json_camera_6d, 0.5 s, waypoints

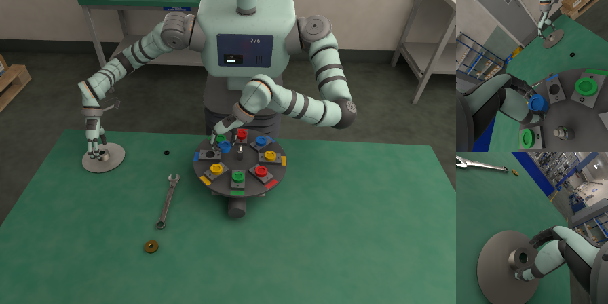R -442 -10 1118, 1 71 71, -7 70 -71, 58, tips 12 4 105, 17 75 106, 3 75 105. L -11 -20 961, 1 71 71, 95 -23 21, 29, tips 13 -16 104, 18 -59 105, 3 -58 105. Base. Camera 822, -1 -71 -70
{"right": {"position": [-0.442, -0.010, 1.118], "rotation": [0.998, 0.040, -0.054, -0.066, 0.704, -0.707], "gripper": 0.058, "thumb": [0.012, 0.004, 0.105], "index": [0.017, 0.075, 0.106], "middle": [0.003, 0.075, 0.105]}, "left": {"position": [-0.011, -0.020, 0.961], "rotation": [-0.315, -0.668, 0.674, 0.949, -0.231, 0.215], "gripper": 0.029, "thumb": [0.013, -0.016, 0.104], "index": [0.018, -0.059, 0.105], "middle": [0.003, -0.058, 0.105]}, "base": [0.000, 0.000, 0.000]}

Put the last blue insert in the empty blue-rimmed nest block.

{"right": {"position": [-0.442, -0.010, 1.118], "rotation": [0.998, 0.040, -0.053, -0.066, 0.703, -0.708], "gripper": 0.058, "thumb": [0.012, 0.004, 0.105], "index": [0.017, 0.075, 0.106], "middle": [0.003, 0.075, 0.105]}, "left": {"position": [-0.056, -0.012, 1.005], "rotation": [-0.270, -0.675, 0.687, 0.963, -0.195, 0.188], "gripper": 0.014, "thumb": [0.014, -0.036, 0.100], "index": [0.018, -0.046, 0.102], "middle": [0.004, -0.052, 0.103]}, "base": [0.000, 0.000, 0.000]}
